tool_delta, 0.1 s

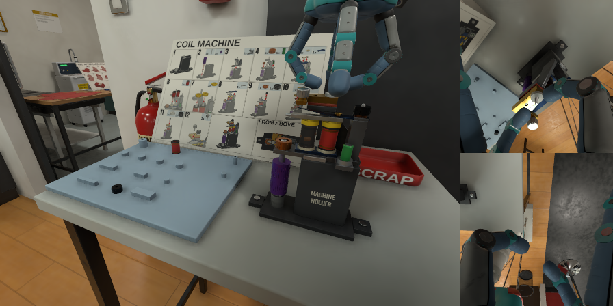R 355 -40 116, 0 100 0, 42 0 -91, 27, tips 0 -20 111, 94 0 110, 0 20 111, -94 0 110. L 125 33 265, 0 100 -1, 92 0 -38, 24, tips 0 19 111, 96 0 109, 0 -19 111, -96 0 108. Base. Head 22 24. Camera 212, 0 41 91, 100 0 0

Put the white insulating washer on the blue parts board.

R500500500500500500501t500500500i503500497m500500500r498500498 L500500504500500500501t500500500i500500500m500500501r501500501 B500500500
